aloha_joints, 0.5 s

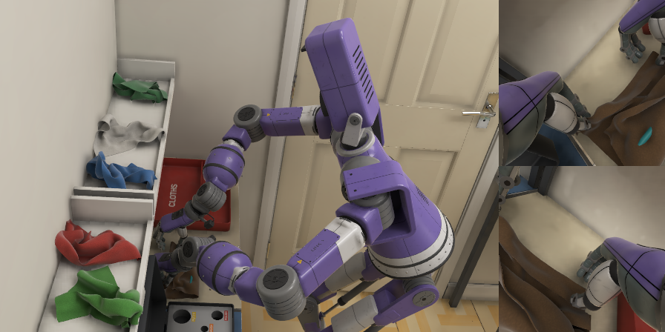R joints 101 27 -103 92 28 -61 87, 574 -41 18, 5 1 -100, 100 5 5, 30, tips 15 24 125, 21 70 125, 4 69 125, -13 70 122. L joints 98 46 -92 96 45 -43 45, 579 135 50, 3 -2 -100, -92 39 -4, 0, tips 16 -38 125, 21 -52 126, 5 -50 126, -12 -47 122. Torso joints 375. Base. Camera 472 1266 1305, -7 -80 -59, -100 1 9
[1.715, 0.801, -1.601, 1.681, 0.785, -0.743, 0.786, 0.00, 0.016, -0.038, 0.125, 0.021, -0.052, 0.126, 0.005, -0.050, 0.126, -0.012, -0.047, 0.122, 1.769, 0.463, -1.802, 1.613, 0.485, -1.060, 1.524, 0.31, 0.015, 0.024, 0.125, 0.021, 0.070, 0.125, 0.004, 0.069, 0.125, -0.013, 0.070, 0.122, 0.375, 0.000, 0.000, 0.000]

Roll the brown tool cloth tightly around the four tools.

[1.716, 0.801, -1.601, 1.680, 0.786, -0.743, 0.785, 0.00, 0.017, -0.059, 0.117, 0.020, -0.039, 0.121, 0.005, -0.044, 0.123, -0.012, -0.047, 0.122, 1.763, 0.468, -1.803, 1.623, 0.473, -1.066, 1.532, 0.16, 0.015, 0.033, 0.125, 0.021, 0.062, 0.125, 0.004, 0.062, 0.125, -0.013, 0.062, 0.122, 0.375, 0.000, 0.000, 0.000]
